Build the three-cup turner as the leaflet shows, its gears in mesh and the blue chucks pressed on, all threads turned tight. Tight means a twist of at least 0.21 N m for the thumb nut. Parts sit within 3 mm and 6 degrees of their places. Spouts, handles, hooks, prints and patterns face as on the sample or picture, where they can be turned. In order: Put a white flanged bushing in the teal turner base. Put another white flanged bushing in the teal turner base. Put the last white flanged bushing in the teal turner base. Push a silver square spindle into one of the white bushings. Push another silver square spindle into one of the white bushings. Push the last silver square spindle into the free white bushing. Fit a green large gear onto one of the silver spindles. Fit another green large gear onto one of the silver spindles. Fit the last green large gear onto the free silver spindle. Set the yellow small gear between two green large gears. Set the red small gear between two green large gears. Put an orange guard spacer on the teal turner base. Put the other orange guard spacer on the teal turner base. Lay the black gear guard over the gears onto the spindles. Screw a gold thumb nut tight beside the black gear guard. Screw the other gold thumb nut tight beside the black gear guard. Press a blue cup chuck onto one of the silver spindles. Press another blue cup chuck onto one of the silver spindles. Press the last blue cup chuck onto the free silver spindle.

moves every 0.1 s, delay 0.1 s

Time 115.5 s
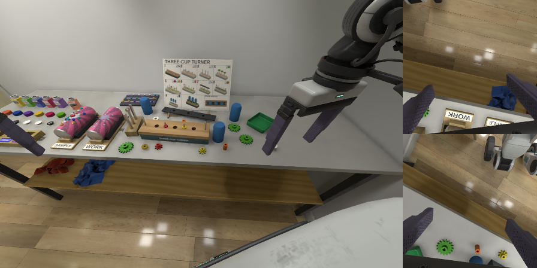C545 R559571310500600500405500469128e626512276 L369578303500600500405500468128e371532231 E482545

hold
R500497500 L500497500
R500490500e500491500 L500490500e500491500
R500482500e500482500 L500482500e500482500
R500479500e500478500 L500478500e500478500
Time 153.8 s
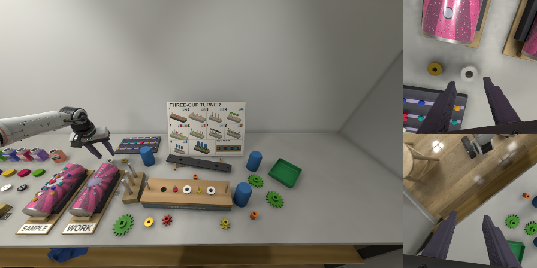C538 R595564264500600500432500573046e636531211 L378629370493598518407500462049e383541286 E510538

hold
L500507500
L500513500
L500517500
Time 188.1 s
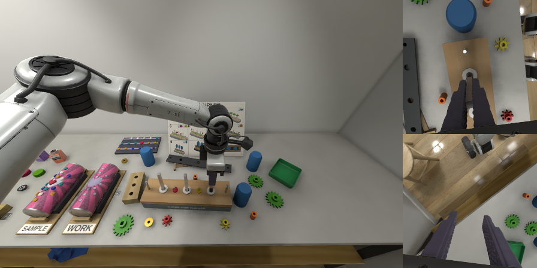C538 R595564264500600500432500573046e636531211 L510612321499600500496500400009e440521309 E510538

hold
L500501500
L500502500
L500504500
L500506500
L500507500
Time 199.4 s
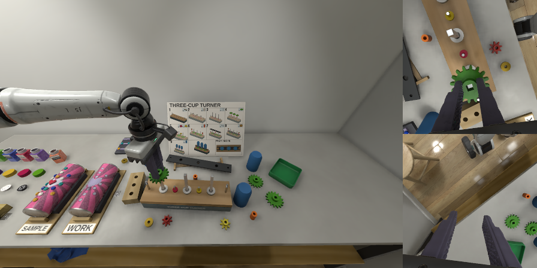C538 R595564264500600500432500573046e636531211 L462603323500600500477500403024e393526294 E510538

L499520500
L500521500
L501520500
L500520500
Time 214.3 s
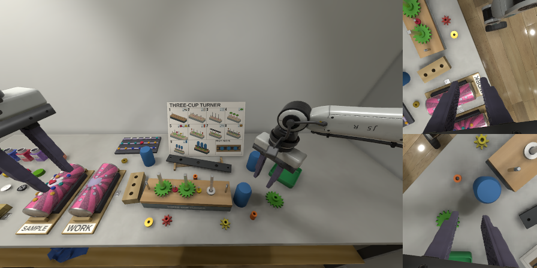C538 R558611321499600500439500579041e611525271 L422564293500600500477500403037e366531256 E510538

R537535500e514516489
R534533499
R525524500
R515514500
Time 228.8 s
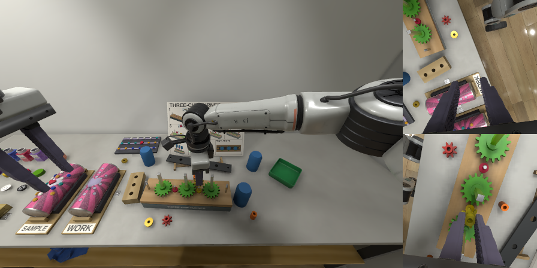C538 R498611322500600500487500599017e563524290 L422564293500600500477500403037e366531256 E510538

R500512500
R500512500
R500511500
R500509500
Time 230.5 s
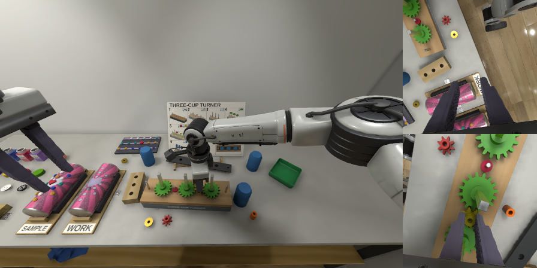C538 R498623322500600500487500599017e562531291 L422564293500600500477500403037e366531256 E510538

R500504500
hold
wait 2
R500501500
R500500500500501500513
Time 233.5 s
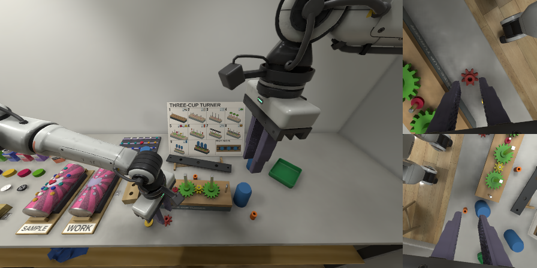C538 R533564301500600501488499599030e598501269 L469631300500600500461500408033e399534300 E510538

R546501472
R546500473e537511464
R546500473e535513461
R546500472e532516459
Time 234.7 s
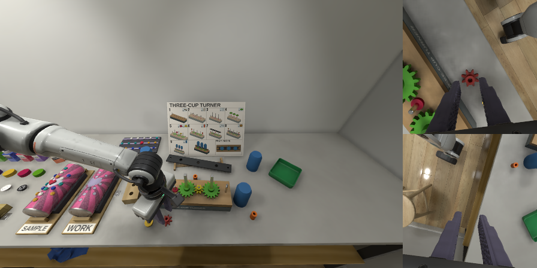C538 R591564266499600500488499599030e636528216 L468631300500600500461500408033e399535300 E510538

R509500496
R503500499
hold
hold
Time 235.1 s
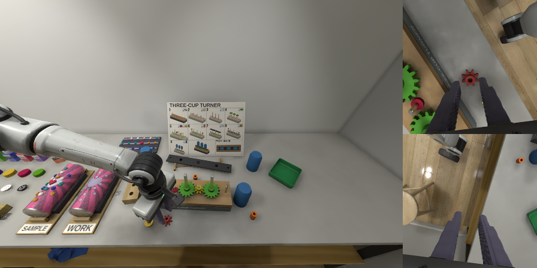C538 R595564264500600500488500599030e636531211 L468631300500600500461500408033e399535300 E510538

L500506500
L500513500
L499517500
L500518500
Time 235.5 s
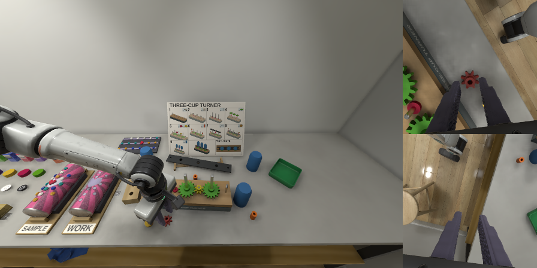C538 R595564264500600500488500599030e636531211 L468635300500600500461500408033e400537300 E510538

L500514500
L500508500
L500503500
hold
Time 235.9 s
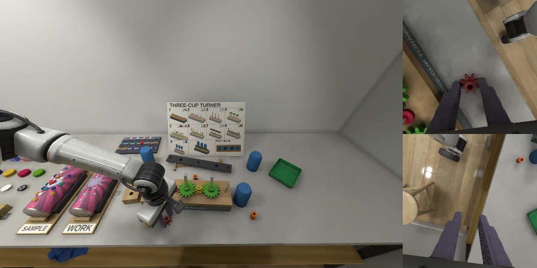C538 R595564264500600500488500599030e636531211 L468640300500600500461500408033e401540301 E510538

hold
L500500500500500500467
hold
hold
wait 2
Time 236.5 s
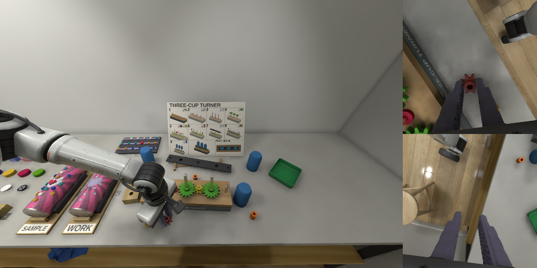C538 R595564264500600500488500599030e636531211 L468640300500600500461500408017e401540301 E510538

hold
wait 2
L500491500
L500480500500498500500
L500467500500495500500
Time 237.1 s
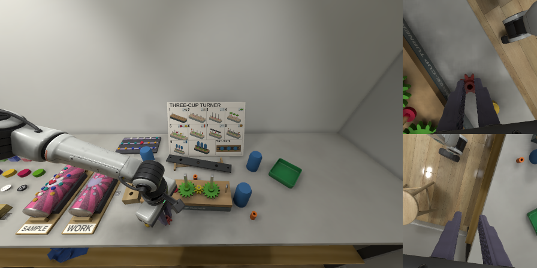C538 R595564264500600500488500599030e636531211 L468637300500600501461501408017e400539300 E510538

L500458500499493500500e494476494
L500455501499492500500
L501457503500491500500
L503467513500489501500
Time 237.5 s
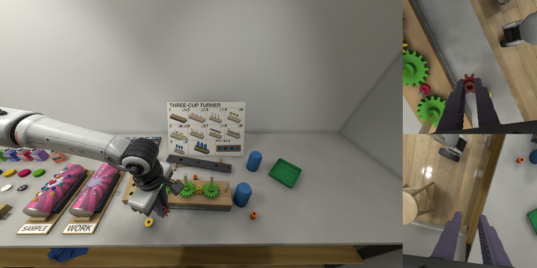C538 R595564264500600500488500599030e636531211 L468619301501600500472501404017e397530298 E510538

L506480525500487501500
L510491536500485500500
L511497542500485500500
L509500536500487500500
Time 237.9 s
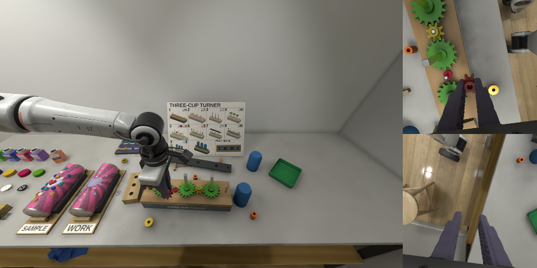C538 R595564264500600500488500599030e636531211 L472611313500600500492500400017e399526298 E510538

L507501527501490500500e511498506
L504500515
L501500505501499500500
hold
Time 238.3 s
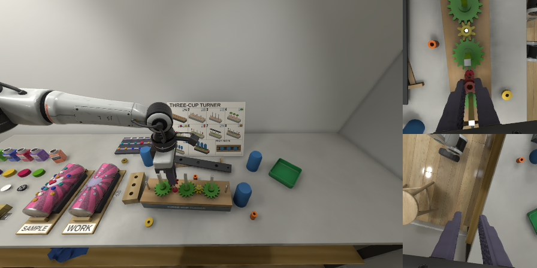C538 R595564264500600500488500599030e636531211 L474611323499600500504500400017e405526301 E510538

hold
hold
L500502500
L500505500
L500509500500499500500
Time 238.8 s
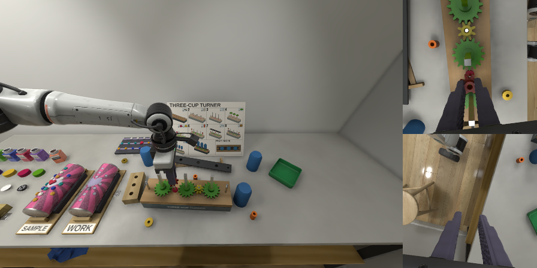C538 R595564264500600500488500599030e636531212 L474611323499600500504500400017e405526302 E510538

L500512500
L500512500
L500510500
L500508500
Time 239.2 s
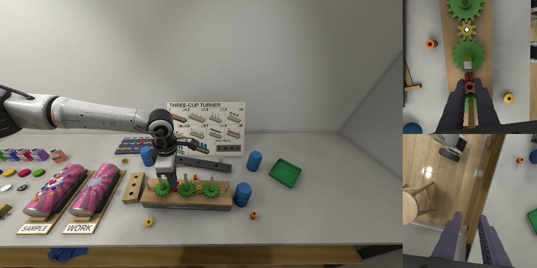C538 R595564264500600500488500599030e636531211 L474616323499600500505500400017e405528302 E510538

L500507500
L500505500
L500503500
hold
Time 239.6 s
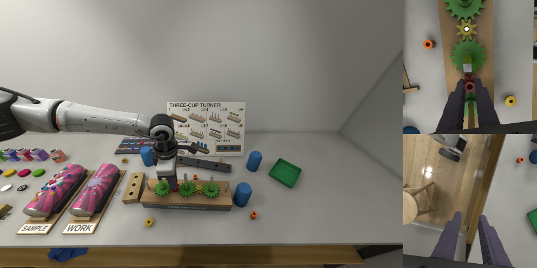C538 R595564264500600500488500599030e636531211 L474619323499600500505500400017e405530303 E510538

hold
hold
L500501500
L500503500
L500505500
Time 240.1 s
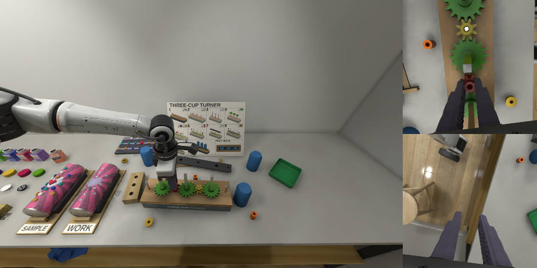C538 R595564264500600500488500599030e636531212 L474620323499600500505500400017e405530303 E510538

L500507500
L500508500
L500508500
L500506500
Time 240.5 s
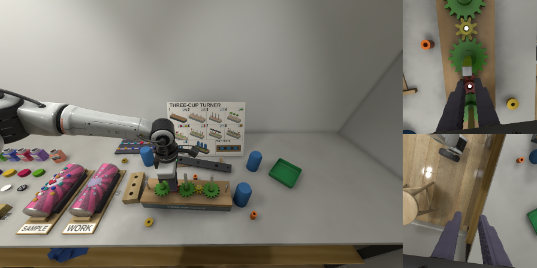C538 R595564264500600500488500599030e636531211 L474623323499600500505500400017e406531303 E510538

L500504500
hold
hold
L500500500
L500500500500500500513
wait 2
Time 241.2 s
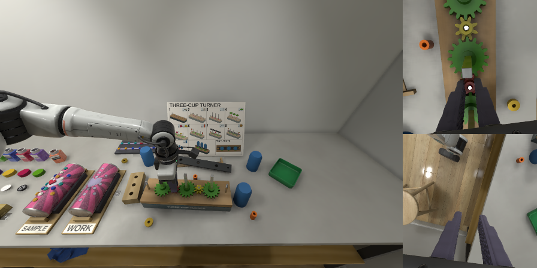C538 R595564264500600500488500599030e636531211 L474624323499600500505500400017e406532303 E510538

hold
L500498500
L500490500
L500480500500500500505
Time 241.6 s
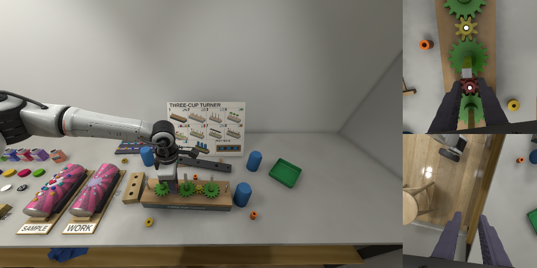C538 R595564264500600500488500599030e636531211 L474624323499600500505500400030e406532303 E510538

L500467500
L501456499500501500500e496477494
L506455498500502500500
L513461497
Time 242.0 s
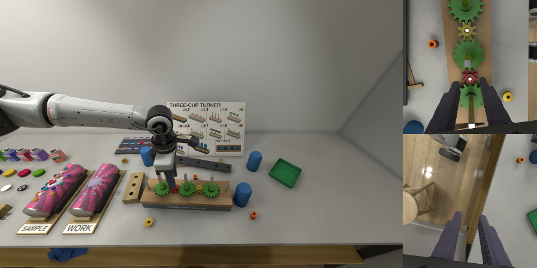C538 R595564264500600500488500599030e636531211 L474610323500600501505501400035e404525301 E510538

L525474494499502500500
L536485491499503500500
L544494489500503500500
R500500500 L549499487500503500500e545493512
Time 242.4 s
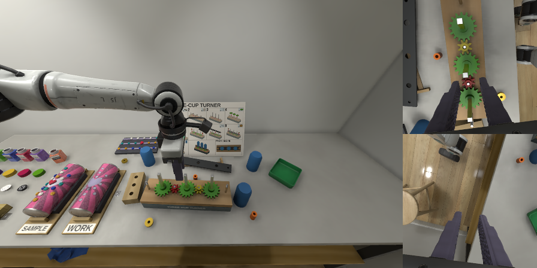C538 R595564264500600500488500599030e636531211 L485597320500600500501500400035e412519304 E510538

L551501487500502500500
L551500487500502500500
L551500487500503499500
L551500487501503499500
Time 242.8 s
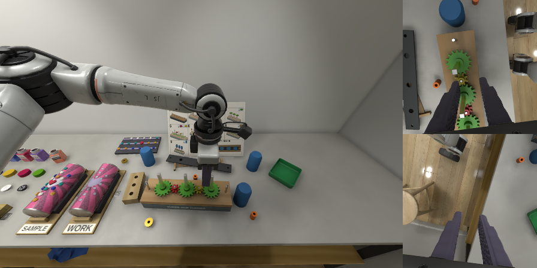C538 R595564264500600500488500599030e636531212 L507597314499600500497500400035e434518308 E510538

L551500487501503499500
L551500487500503499500
L548502488500503499500
L545506489500503499500
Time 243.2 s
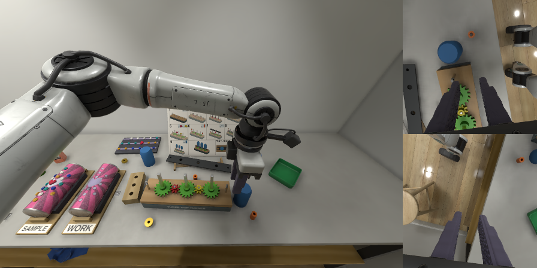C538 R595564264500600500488500599030e636531212 L530597309499600500493500400035e456519307 E510538

L538513491500503499500
L530522493
L519533496501502499500
L510542498
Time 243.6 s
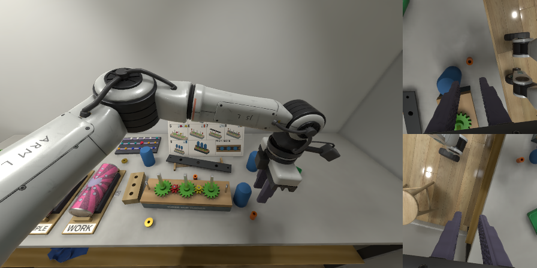C538 R595564264500600500488500599030e636531212 L547603304499600499489499401035e473525303 E510538

L504546500500501499500
L501545500500501499500
L500534500
L500521500500501500500
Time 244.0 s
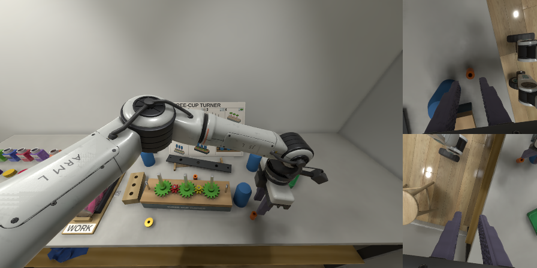C538 R595564264500600500488500599030e636531211 L550623304500600500487500401035e477536302 E510538

L500509501
hold
L500500500
hold
L500501500
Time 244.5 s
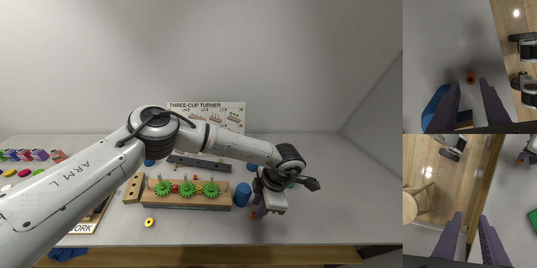C538 R595564264500600500488500599030e636531211 L550628304500600500486500401035e478539302 E510538

L500506500
L500513499e502503499
L500519499
L499522500
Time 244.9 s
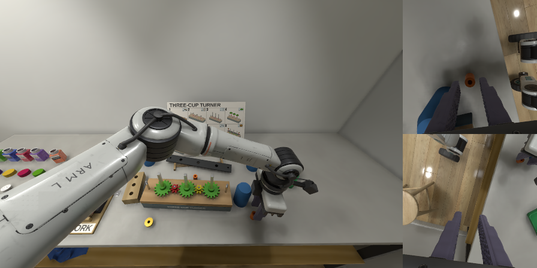C538 R595564264500600500488500599030e636530212 L550632303500600500486500401035e479540302 E510538

L499517500
L500510500
hold
hold
